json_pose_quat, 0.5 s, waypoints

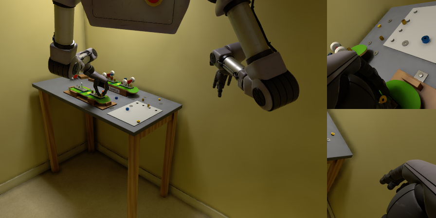R 306 -329 1006, 0 0 -100, 100 0 0, 96, tips 15 -12 123, 26 105 124, 5 106 125, -16 106 122, -40 102 103. L 482 296 847, -1 1 -100, -61 79 2, 11, tips 15 -34 124, 22 -60 126, 5 -60 125, -12 -42 57, -28 -39 52. Base. Camera -693 -130 1348, 90 4 -43, 9 -99 8
{"right": {"position": [0.306, -0.329, 1.006], "rotation": [0.001, -0.707, -0.707, 0.000], "gripper": 0.096, "thumb": [0.015, -0.012, 0.123], "index": [0.026, 0.105, 0.124], "middle": [0.005, 0.106, 0.125], "ring": [-0.016, 0.106, 0.122], "little": [-0.040, 0.102, 0.103]}, "left": {"position": [0.482, 0.296, 0.847], "rotation": [0.003, 0.321, -0.947, -0.007], "gripper": 0.011, "thumb": [0.015, -0.034, 0.124], "index": [0.022, -0.060, 0.126], "middle": [0.005, -0.060, 0.125], "ring": [-0.012, -0.042, 0.057], "little": [-0.028, -0.039, 0.052]}, "base": [0.000, 0.000, 0.000]}

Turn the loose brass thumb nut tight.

{"right": {"rotation": [0.000, -0.707, -0.707, 0.000]}, "left": {"position": [0.483, 0.294, 0.848], "rotation": [-0.003, 0.671, -0.741, -0.001], "gripper": 0.015, "thumb": [0.015, -0.033, 0.124], "index": [0.022, -0.063, 0.126], "middle": [0.005, -0.061, 0.125], "ring": [-0.012, -0.041, 0.063], "little": [-0.027, -0.037, 0.057]}}
